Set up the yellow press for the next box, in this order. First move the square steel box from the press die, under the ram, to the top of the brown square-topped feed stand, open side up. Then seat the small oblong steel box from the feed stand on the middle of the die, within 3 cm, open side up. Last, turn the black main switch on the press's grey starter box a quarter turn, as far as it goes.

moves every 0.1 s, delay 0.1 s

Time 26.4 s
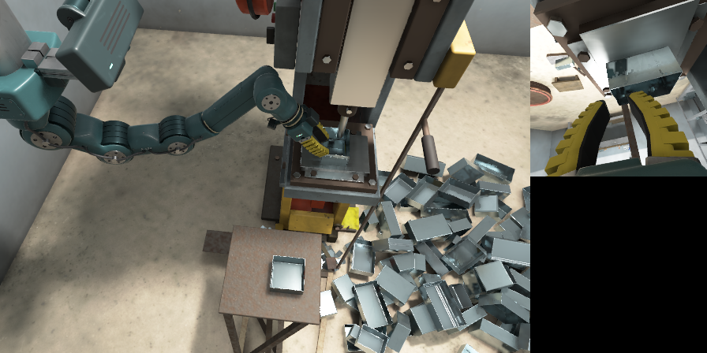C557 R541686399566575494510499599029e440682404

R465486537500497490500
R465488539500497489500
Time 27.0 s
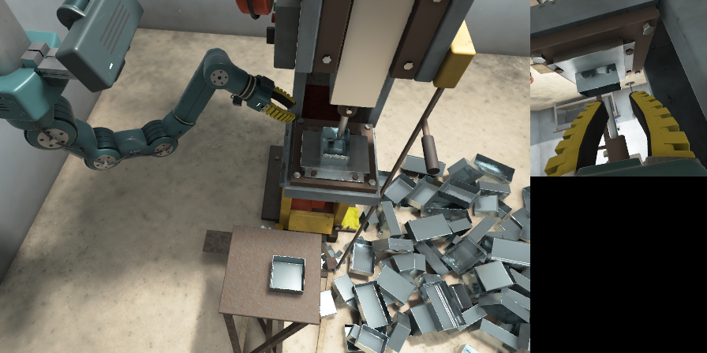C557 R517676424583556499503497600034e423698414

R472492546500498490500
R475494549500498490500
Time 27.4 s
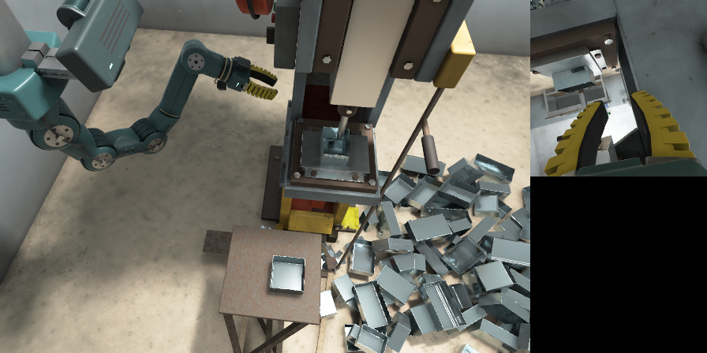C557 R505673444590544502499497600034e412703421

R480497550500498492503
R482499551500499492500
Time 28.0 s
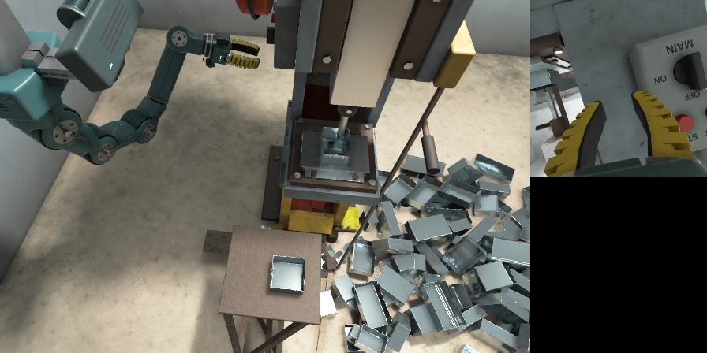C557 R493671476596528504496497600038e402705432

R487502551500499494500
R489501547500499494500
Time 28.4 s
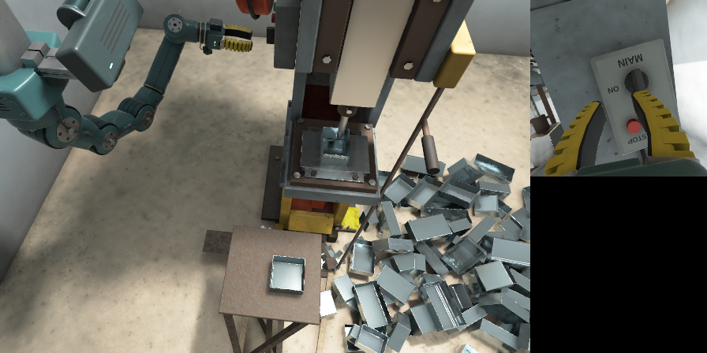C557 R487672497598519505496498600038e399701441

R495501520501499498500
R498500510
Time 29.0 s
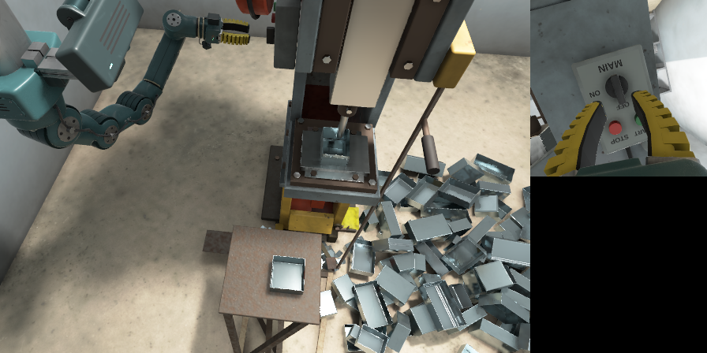C557 R485673505598517506494497600038e398698445

R523505500500500500497
R533506500
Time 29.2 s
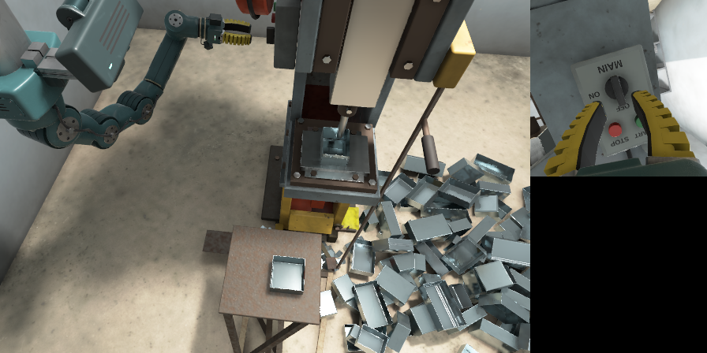C557 R487673505598517506494497600038e399697445

R534506501
R528505501
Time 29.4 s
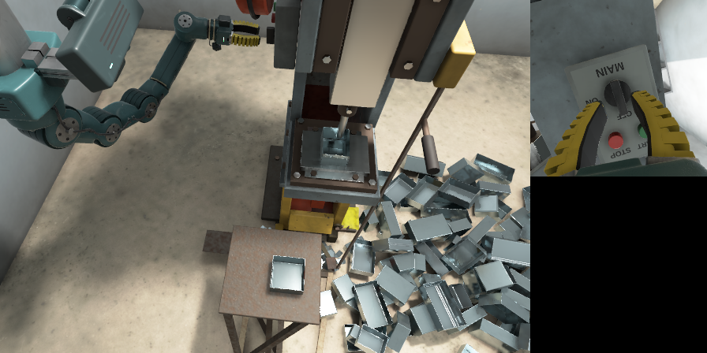C557 R496674505598517506495497600036e402695445

R521504501
R513503501
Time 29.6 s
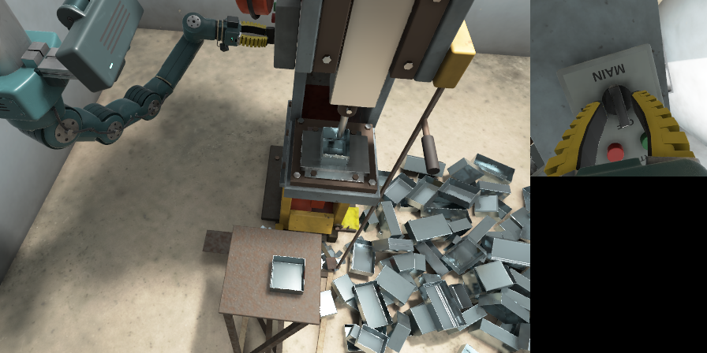C557 R501675505598517506495497600036e405693446

R508501501
hold
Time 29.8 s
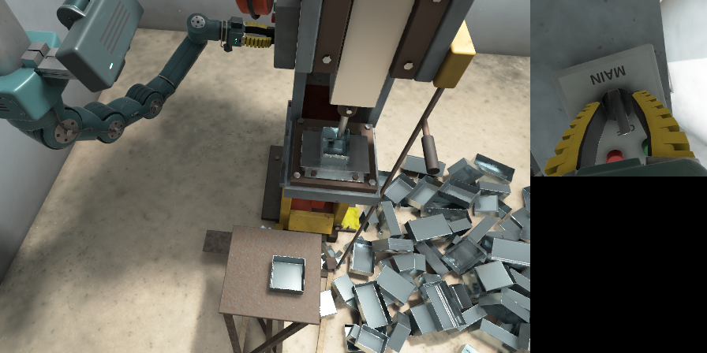C557 R504676506598517506495497600036e407692446

R501500500
hold
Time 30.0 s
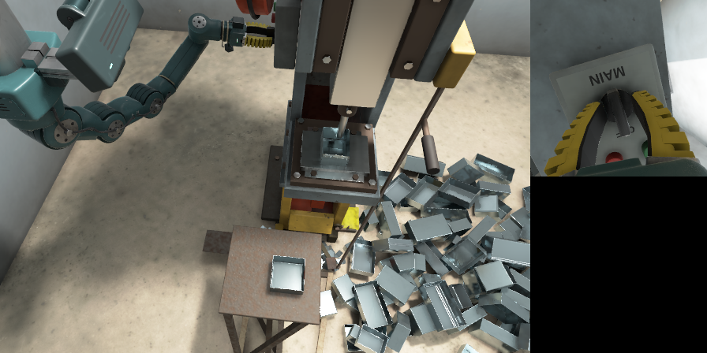C557 R504676506598517506495497600036e408691446

R500501500500500500464
hold
R500500500
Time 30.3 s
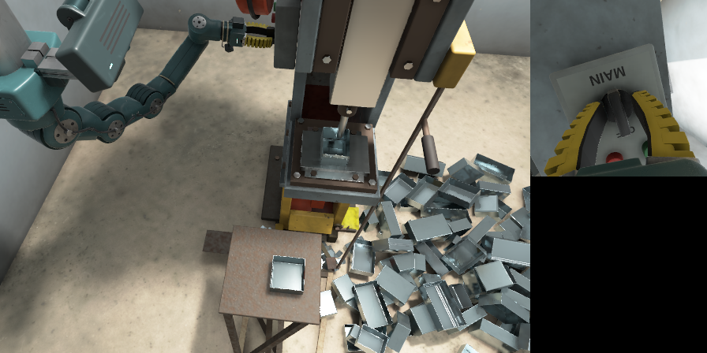C557 R504676506598517506494497600036e407691446

hold
hold
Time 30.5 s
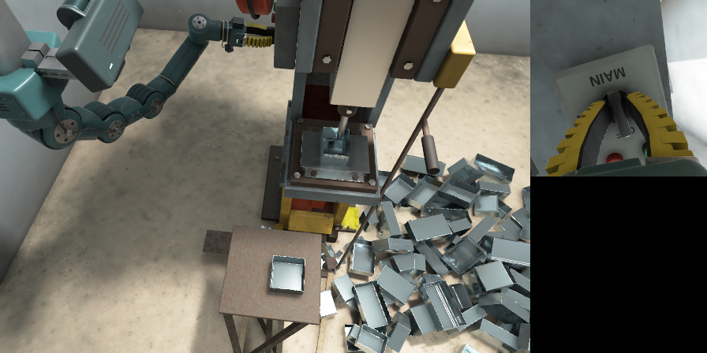C557 R504676506598517506495497600015e407691446

hold
hold
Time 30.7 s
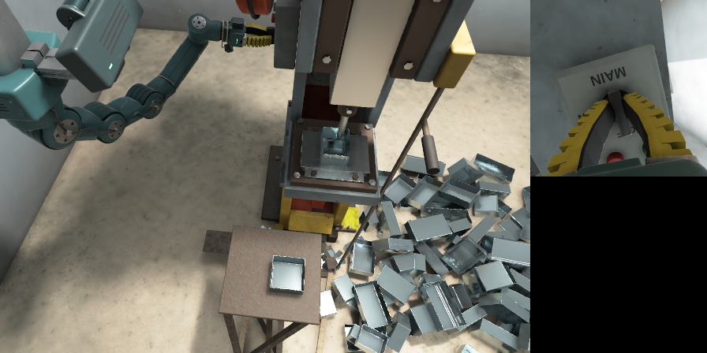C557 R504676505598517506494497600012e407691446

hold
R501500501517502501500
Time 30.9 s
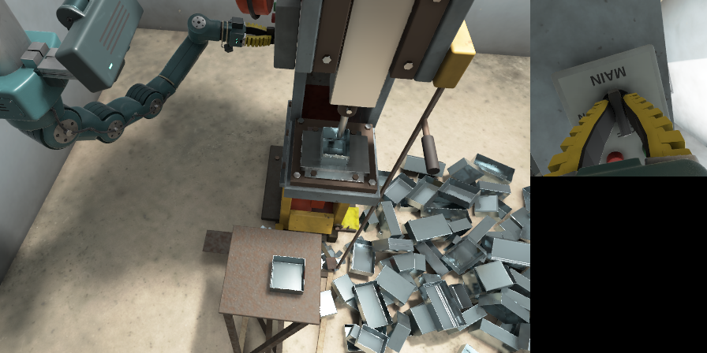C557 R504676505598517506495497600011e407691446

R501500501535506502500
R501500500547508503500
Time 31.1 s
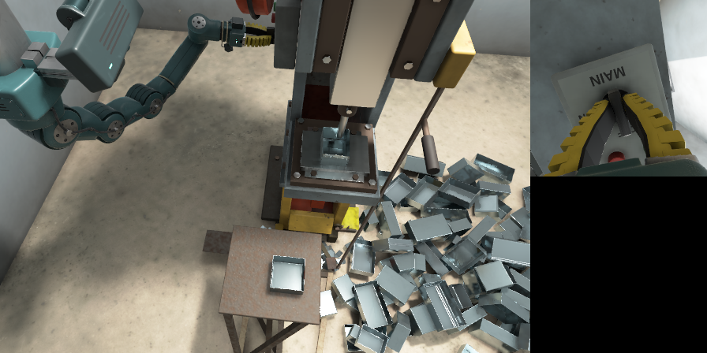C557 R504676506598517506496488599011e407692446

R501500500552508503500
R501500499554508503500
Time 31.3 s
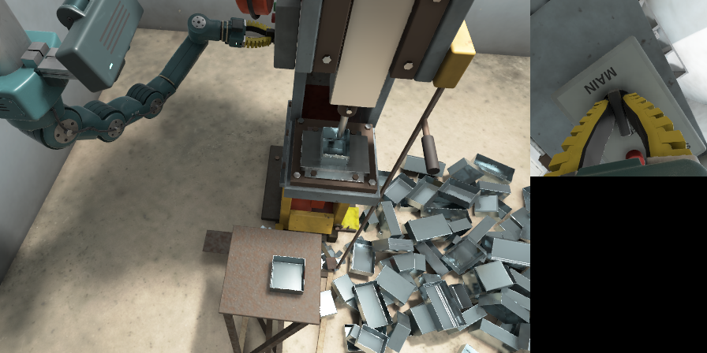C557 R504676506598516505502456590010e407692446

R501501499553509504500
R501501498551508504500
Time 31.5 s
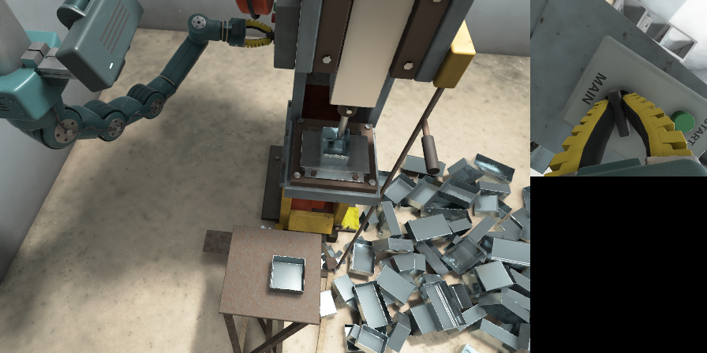C557 R504676506599516506508425566010e407692446

R500502498546508503500
R500502498535507502500
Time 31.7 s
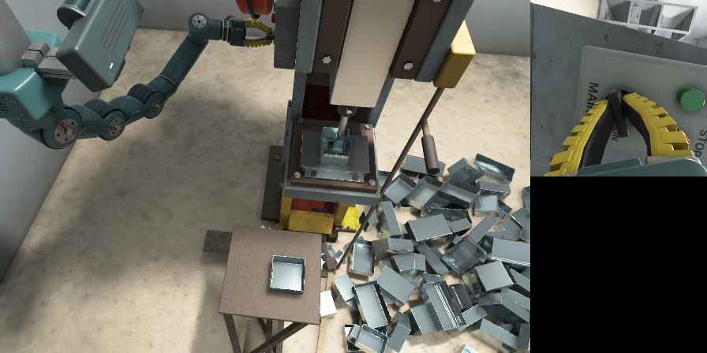C557 R504675506598517507514407533011e408692446

R500503498522505502500
R499503498511503501500
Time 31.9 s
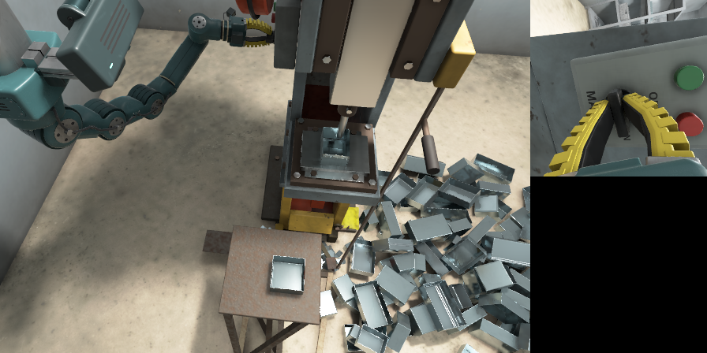C557 R504675506598516507516401506012e408693446

hold
hold
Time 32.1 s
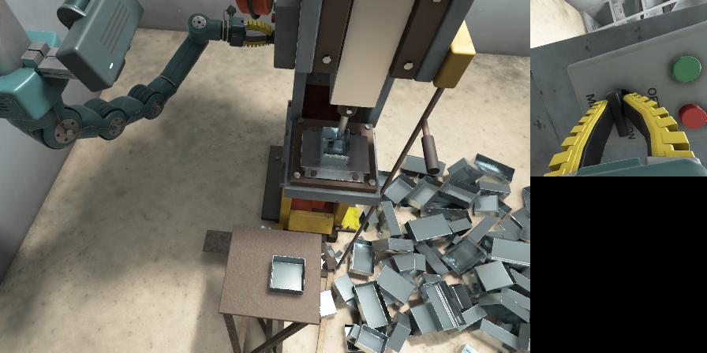C557 R504675506599516507516401498012e408693446

R499501499500500500500
hold
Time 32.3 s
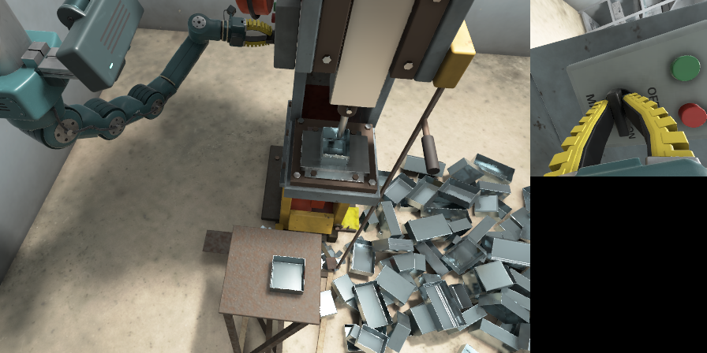C557 R504675506599515506515401497012e408693447

hold
hold
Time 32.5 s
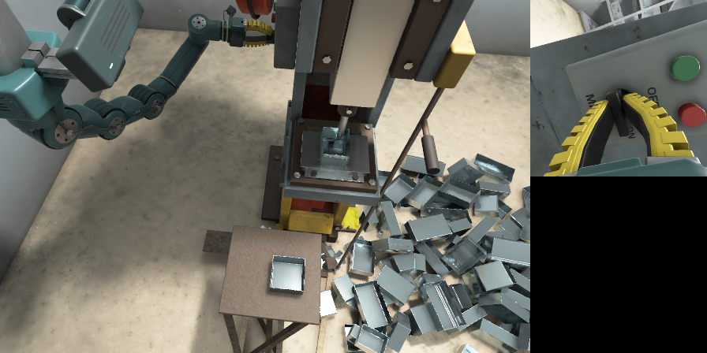C557 R504675506599514506515401497011e408693447

R500500499500500500500
hold
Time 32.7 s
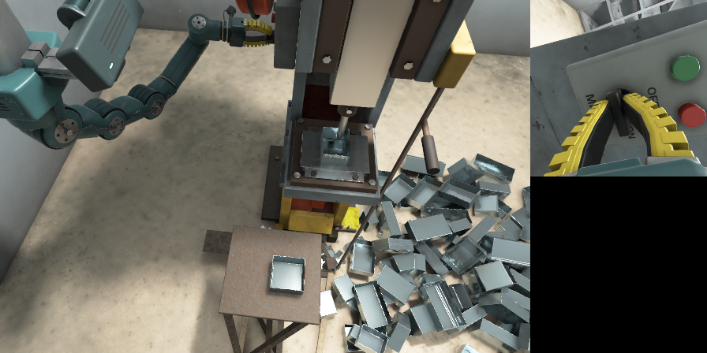C557 R504675506599514506514401497011e408693447

hold
hold
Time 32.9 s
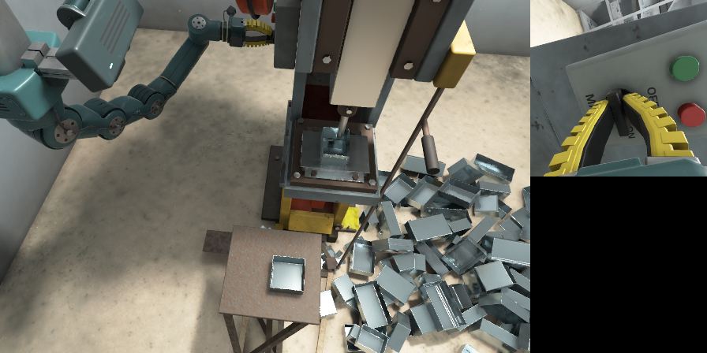C557 R504675506599514506514401497011e408693447

R500500499500500501532
hold
hold
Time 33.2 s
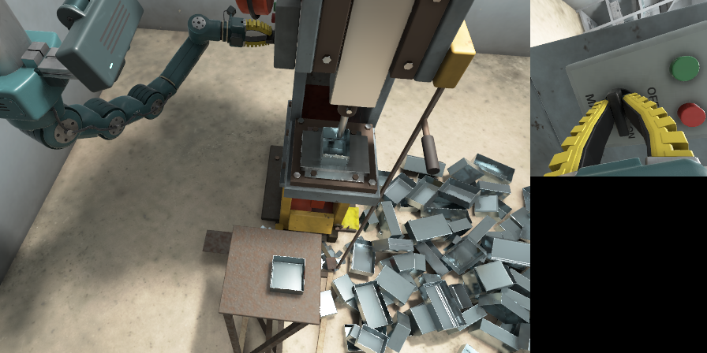C557 R504675506599514505514401498012e408693447

hold
R499500501
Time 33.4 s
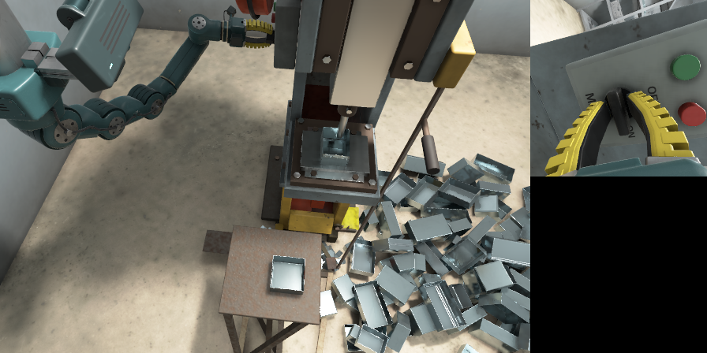C557 R504675506599514505515401498032e408693447

hold
hold
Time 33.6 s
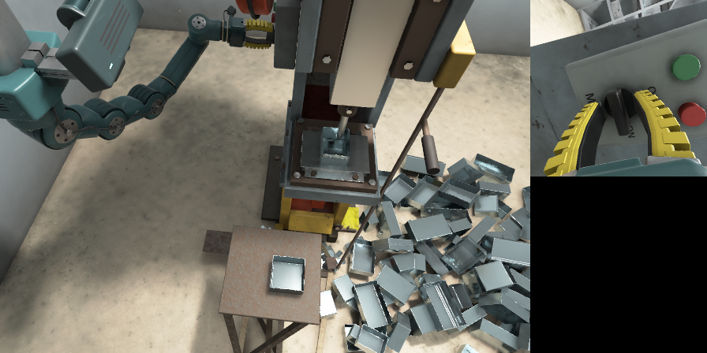C557 R504675506599514505515401497041e408693447

R494500499501500502500
R485500498502500503500
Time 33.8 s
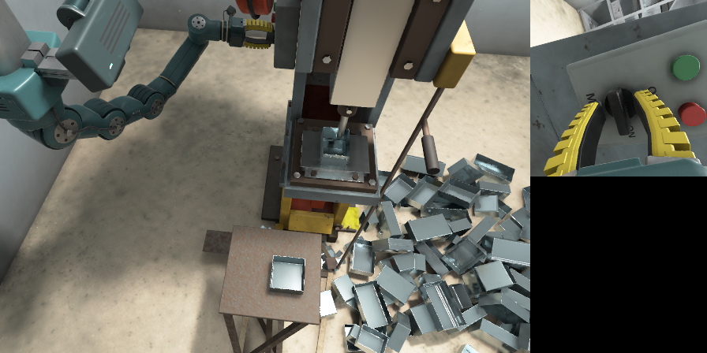C557 R504675506599515506515401497041e408693447

R475498498
R468497498
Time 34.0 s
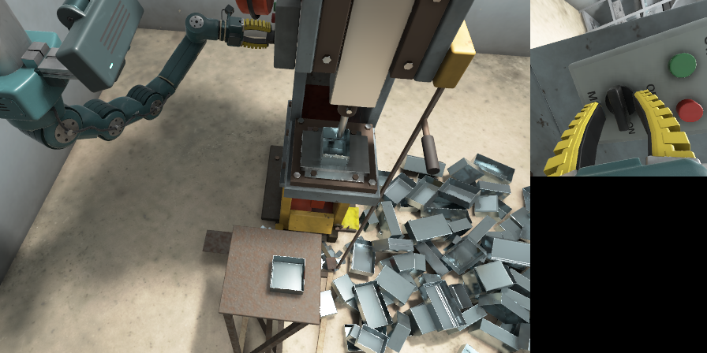C557 R501675506598517506517402496041e406694446

R466494498
R468494498
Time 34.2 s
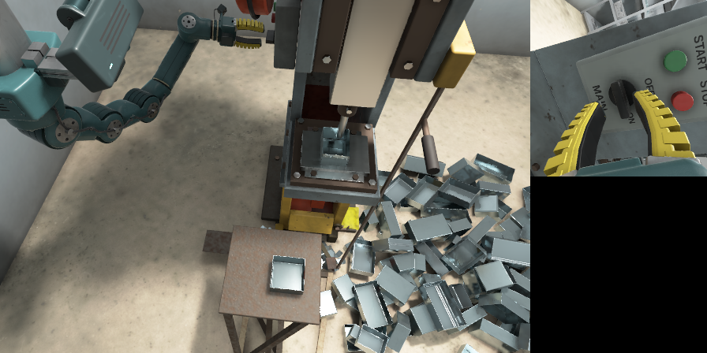C557 R495674505598517506517402496041e403697446

R474495498
R481497499
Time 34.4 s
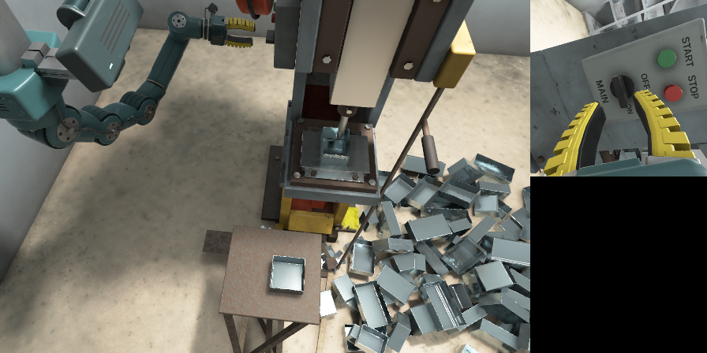C557 R488673505598517506517402496041e399699445

R489498500
hold
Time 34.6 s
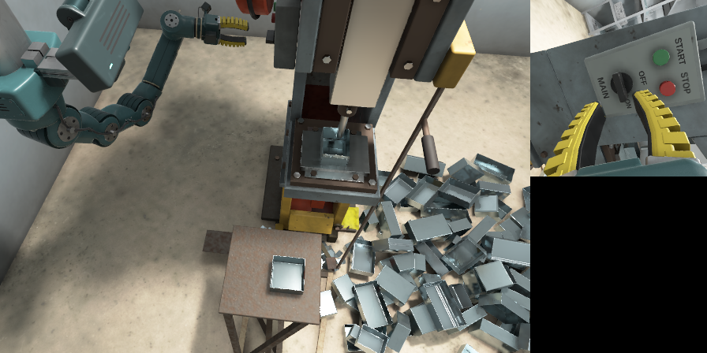C557 R483673504598517506517402496041e397700445

hold
hold
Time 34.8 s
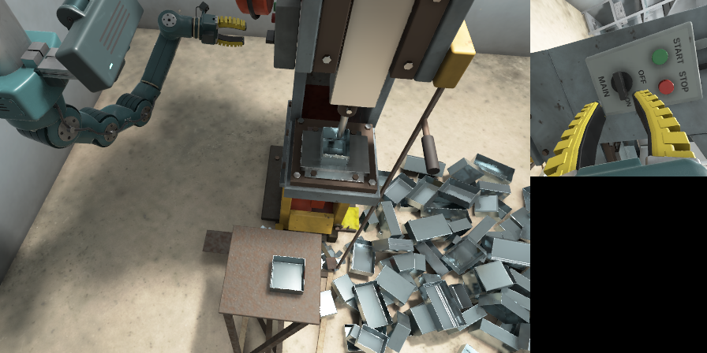C557 R482672504598517506517402496041e396700445

hold
hold
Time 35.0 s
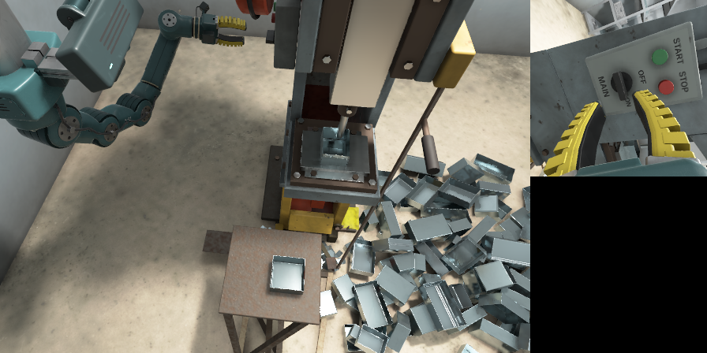C557 R482672504598517506517402496041e396700445

hold
hold
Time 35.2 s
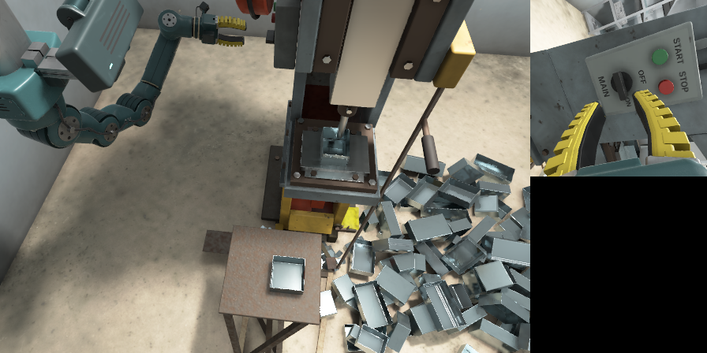C557 R482672504598517506517402496041e396700445

hold
hold
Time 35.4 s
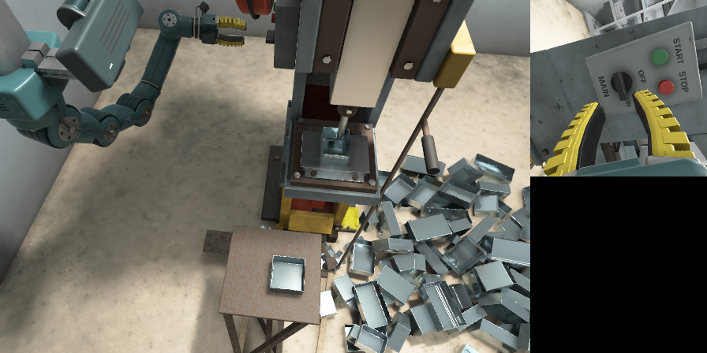C557 R482672504598517506517402496041e396700445

hold
hold
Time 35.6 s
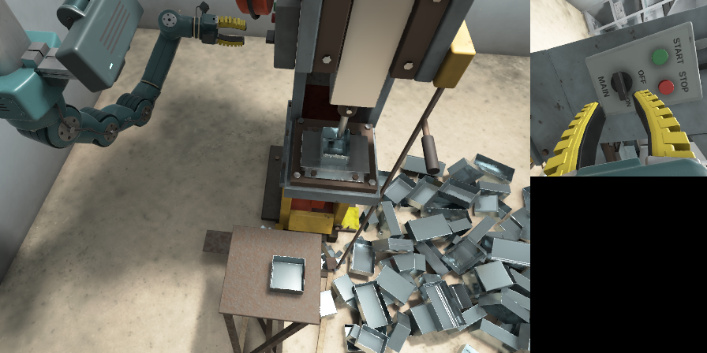C557 R482672504598517506517402496041e396700445

done
